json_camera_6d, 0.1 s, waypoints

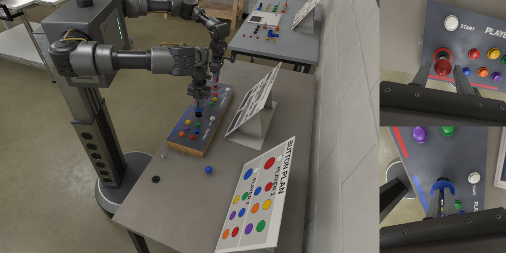R 47 -107 1226, 1 71 71, 93 26 -27, 8. L 157 -286 1410, 1 71 71, -40 65 -65, 46. Base. Camera 907, -1 -71 -70
{"right": {"position": [0.047, -0.107, 1.226], "rotation": [0.372, -0.657, 0.655, 0.928, 0.258, -0.269], "gripper": 0.008}, "left": {"position": [0.157, -0.286, 1.410], "rotation": [0.919, 0.271, -0.288, -0.395, 0.652, -0.648], "gripper": 0.046}, "base": [0.000, 0.000, 0.000]}

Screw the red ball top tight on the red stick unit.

{"right": {"position": [0.047, -0.107, 1.226], "rotation": [0.372, -0.658, 0.655, 0.928, 0.258, -0.269], "gripper": 0.000}, "left": {"position": [0.157, -0.286, 1.410], "rotation": [0.919, 0.271, -0.287, -0.395, 0.652, -0.648], "gripper": 0.006}, "base": [0.000, 0.000, 0.000]}
